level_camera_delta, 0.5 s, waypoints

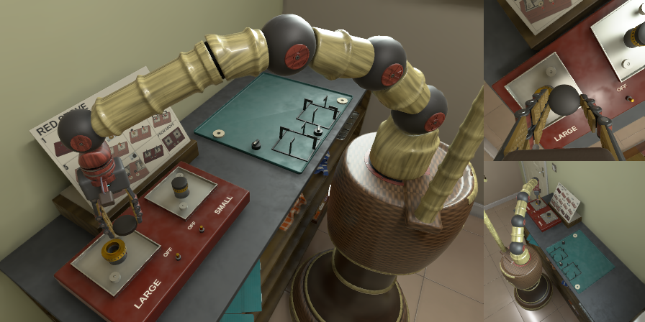R -301 638 489, 1 100 1, 89 -1 46, 56. Base. Camera 816, -1 67 74, 100 2 0

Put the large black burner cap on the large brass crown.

R466527463499500501493 B500500500
